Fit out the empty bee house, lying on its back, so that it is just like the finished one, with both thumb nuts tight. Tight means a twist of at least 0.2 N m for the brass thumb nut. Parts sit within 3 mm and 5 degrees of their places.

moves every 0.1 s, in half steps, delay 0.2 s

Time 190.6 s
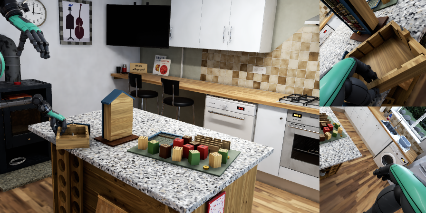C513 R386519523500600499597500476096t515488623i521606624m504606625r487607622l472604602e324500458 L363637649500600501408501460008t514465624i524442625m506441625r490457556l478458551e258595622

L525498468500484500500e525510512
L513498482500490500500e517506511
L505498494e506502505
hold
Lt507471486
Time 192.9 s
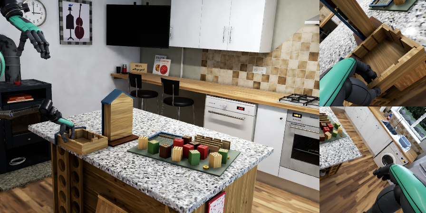C513 R386519523500600499597500476096t515488623i521606624m504606625r487607622l472604602e324500458 L385637622500600500431500428008t518465624i524441626m506443625r490457555l478458551e286606621

L544496455500492500500e559506484
L543496457500494500500e557502492
L543496463500496500500t501471487m500510494e555500496
L538498467498496499500e546500492
L531496473
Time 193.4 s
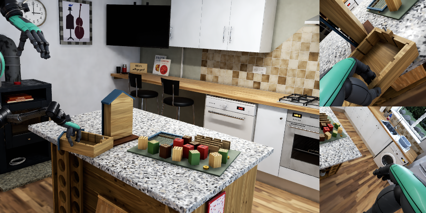C513 R386519523500600499597500476096t515488623i521606624m504606625r487607622l472604602e324500458 L397637611499600500436500423008t519465624i522441626m506444624r490457555l478458551e301608616

L519496485
Lt498471487i499518493m499508496
hold
hold
hold
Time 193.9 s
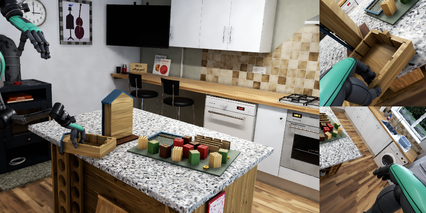C513 R386519523500600499597500476096t515488623i521606624m504606625r487607622l472604602e324500458 L401637607500600499437499422008t519465624i523440626m505445623r490457555l478458551e306608614

Lt497477491i498514495m500506497
L500496500t499492498i500505499m500502499
L500492500t500501500i500499500m500499500
L500490500i500499500m500499500
L500482500t500501500i499498500m500498500
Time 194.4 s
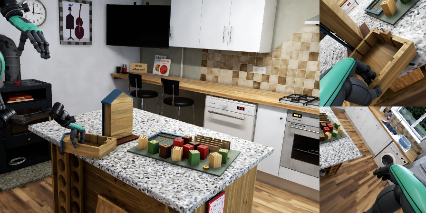C513 R386519523500600499597500476096t515488623i521606624m504606625r487607622l472604602e324500458 L401636607500600499437499422011t519467625i523439626m505444623r490457555l478458551e306608614

L500472500t500501500i500498500m500497500
L500458500t499505499i500495499m500494500r500501501l500501501
L497446501502502501500t497510499i500490499m500488501r500501502l500500503
L489438508502512501500t497509500i500492500m501489502r500501505l501502505
L480438519500522500500t497505500i501495500r500501504l500501503
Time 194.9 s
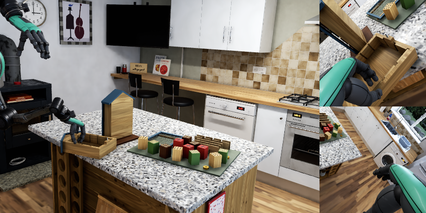C513 R386519523500600499597500476096t515488623i521606624m504606625r487607622l472604602e324500458 L401627607500600500437500423023t518473624i523433626m505437624r490458557l478459552e309607614

L463452535498530499500i501499500m501497501r500501506l501502504
L449470546500534500500t499500500r500501505
L441484552500536500500m500499500r500501505l501501503
L441492553500536500500r500500502e414478554
L442498554500534500500r500500501
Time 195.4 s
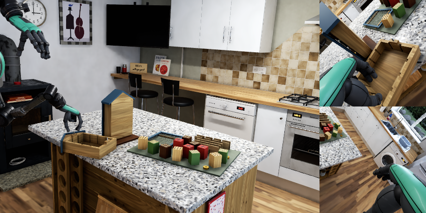C513 R386519523499600500597500476096t515488623i521606624m504606625r487607622l472604602e324500458 L391616617500600500418500442034t516478624i524428626m506429625r490460565l479461558e297605625

L442500554500534500500l500500501
L441500553500536500500
L439500552500536500500
L441500553500536500500
L440500555500536500500
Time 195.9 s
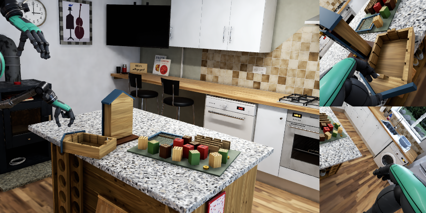C513 R386519523499600500597500476096t515488623i521606624m504606625r487607622l472604602e324500458 L375616631500600500404500472034t515478624i524428626m506429625r490460566l479461560e272597634

L441500553498536499500
L441502553498534499500
L441500553500534500500e451462496
L441500553499536502500e467482486
L441500552500538500500e475486488
